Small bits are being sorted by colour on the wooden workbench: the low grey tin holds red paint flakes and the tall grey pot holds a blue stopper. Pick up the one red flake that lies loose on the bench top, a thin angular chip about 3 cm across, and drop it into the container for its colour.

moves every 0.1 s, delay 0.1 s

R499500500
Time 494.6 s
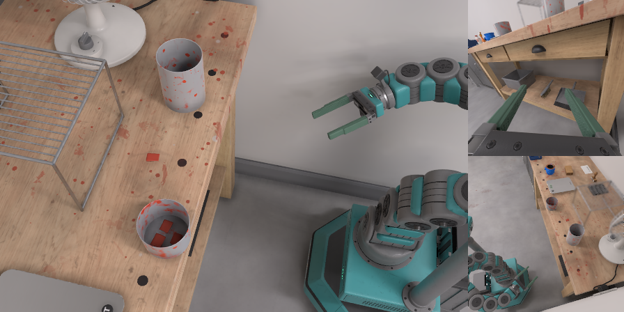C558 R558737415410522463471531591080e658704395

R499498501
R500492501e500492500
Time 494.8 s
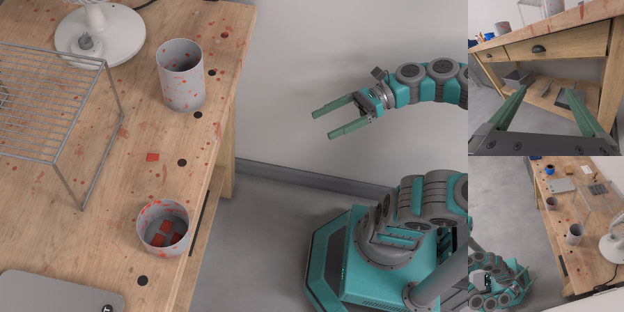C558 R558737415410522463471531591080e658704395

R500484501e500484500
R499478500e500479499
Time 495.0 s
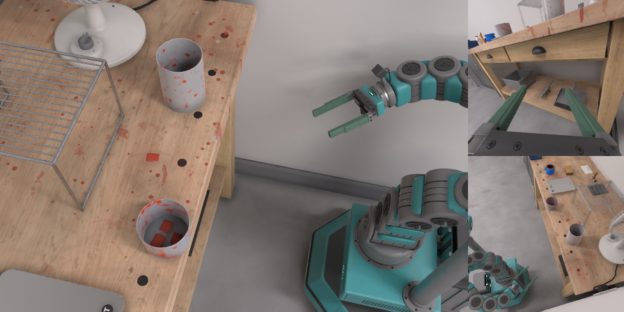C558 R558734415410522464471531591080e658702395

R499475500e499477499
R499477500e499478499
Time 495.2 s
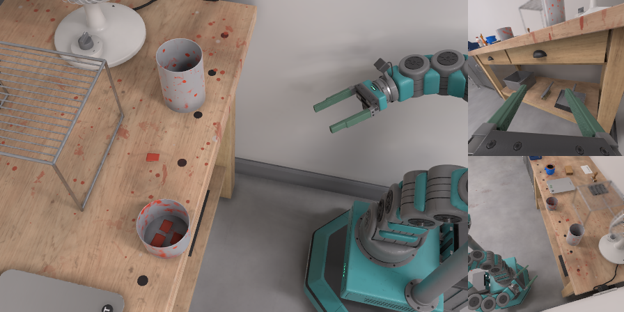C558 R558729415410522464471531591080e658698395

R499481500e500481500
R500482501e501482501
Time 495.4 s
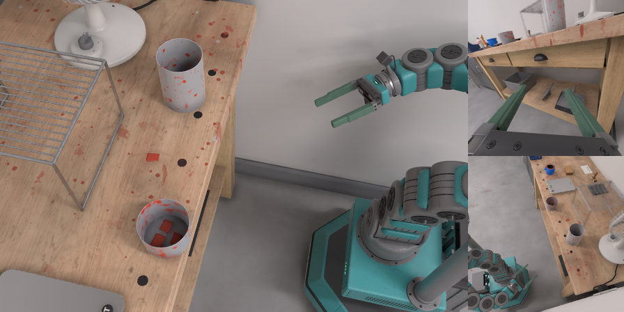C558 R558724415410522464471531591080e658692395

R500481501e501481501
R499480500e500480500
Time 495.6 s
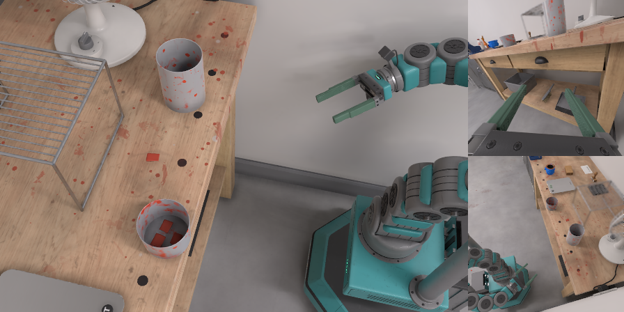C558 R558719415410522464471531591080e658688395

R499481500e500480500
R499486501e501483502
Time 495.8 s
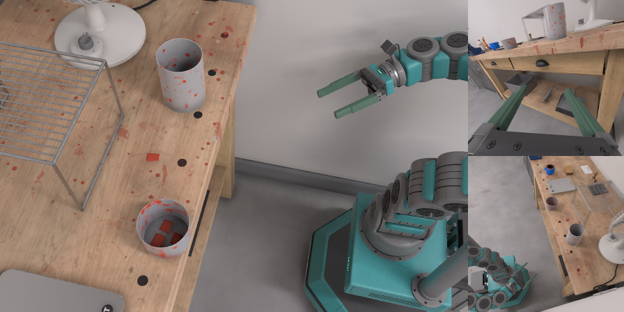C558 R558715415410522464471531591080e658684395

Re501491502
hold
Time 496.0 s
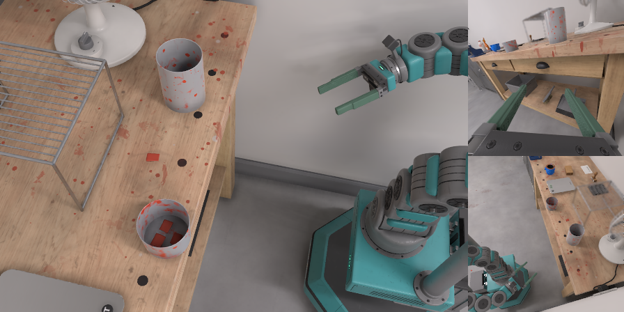C558 R558712415410522463471531591080e658680395

hold
R499499500
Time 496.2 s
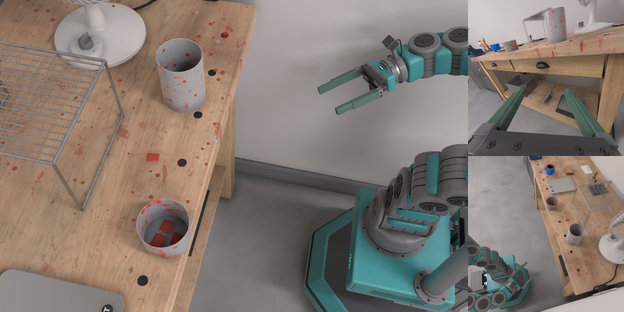C558 R558713415410522464471531591080e658679396

hold
hold
Re504505501
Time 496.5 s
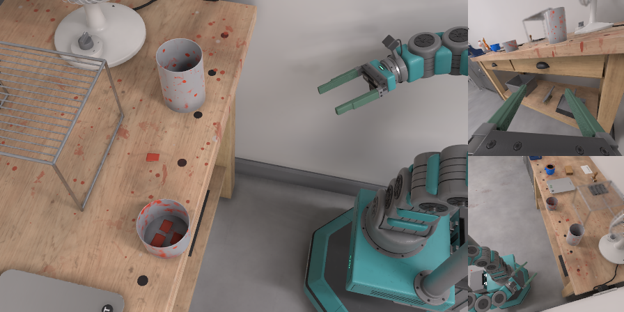C558 R558712415410522464471531591080e658679395

Re507510502
Re508511502
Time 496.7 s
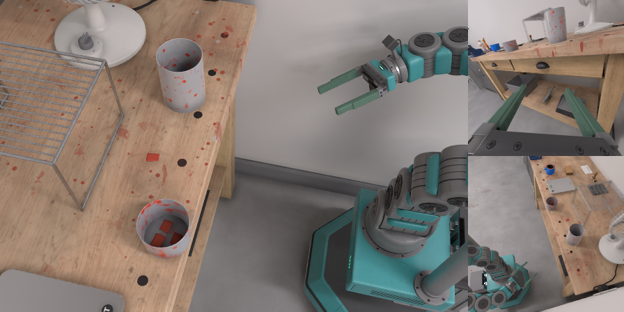C558 R558712415410522463471531591080e659680396

Re508511502
R496496499505499500500
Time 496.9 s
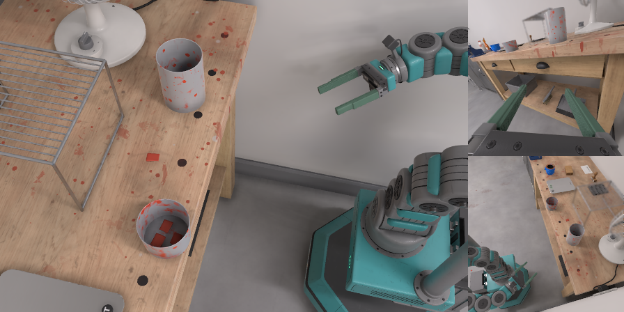C558 R558712415410522464471531591080e660683396

R491490496512497501500
R484485493519496501500
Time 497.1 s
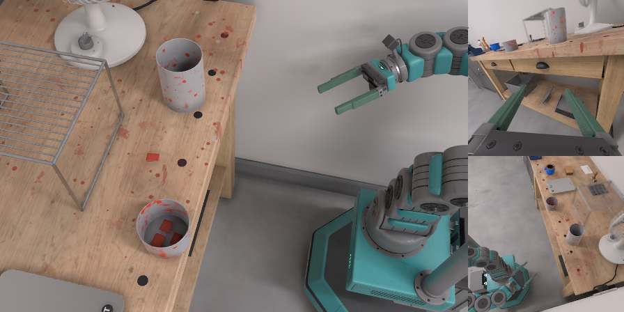C558 R557712415410523464470528591080e661684397

R479482492524494502500
R476481490526493502500e490487501
